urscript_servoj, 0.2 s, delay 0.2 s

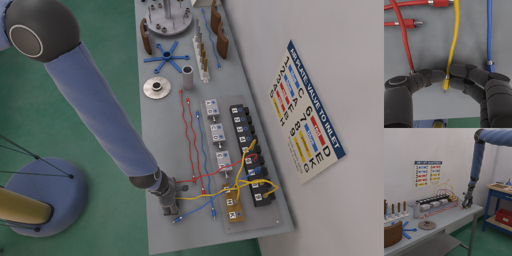R joints -15 100 -95 84 21 7 -95, -50 -1011 5, 2 -13 -99, -99 -16 0, 7, tips 0 -16 159, 15 12 160, -15 14 161. Torso joints 900. Base. Camera -252 -1130 1041, 46 7 -88, 13 -99 -1
servoj([-0.2601, 1.7377, -1.6635, 1.4621, 0.3723, 0.1266, -1.6512])
rq_move(244)
set_thumb([0.000, -0.016, 0.159])
set_index([0.015, 0.012, 0.160])
set_middle([-0.015, 0.014, 0.161])
set_torso([0.900])
set_base([0.000, 0.000, 0.0000])

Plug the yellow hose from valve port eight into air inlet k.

rq_move(245)
set_thumb([0.000, -0.018, 0.158])
set_index([0.015, 0.005, 0.160])
set_middle([-0.015, 0.014, 0.160])
set_base([0.000, 0.000, -0.0001])
